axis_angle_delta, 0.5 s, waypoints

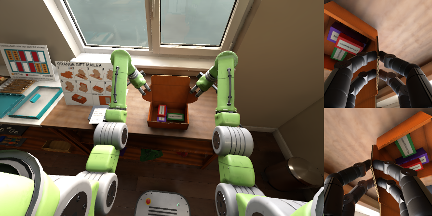R 646 -134 200, 23 29 -93, -85 53 -5, 0, tips 18 -14 145, 18 -2 143, -18 4 145, -18 -9 145. L 643 152 198, 28 -26 -92, 81 58 8, 0, tips 18 5 146, 18 -7 146, -18 -7 146, -18 5 145. Base. Head 5 51. Camera 112 7 706, 62 6 -78, 9 -100 0

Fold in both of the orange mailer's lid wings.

right position: -1.5 0.9 -0.2; rotation: 0.10 -0.10 -0.99 20.9; thumb: 0.0 2.0 -1.0; index: 0.0 -2.6 -1.9; middle: 0.0 -3.2 -2.3; ring: 0.0 3.3 -2.2
left position: -1.6 -1.0 -0.2; rotation: -0.17 -0.08 0.98 20.2; thumb: 0.0 -2.6 -1.6; index: 0.0 3.4 -2.4; middle: 0.0 3.5 -2.4; ring: 0.0 -3.2 -2.2
base: 0.0 0.0 0.0
head: -0.1 0.0
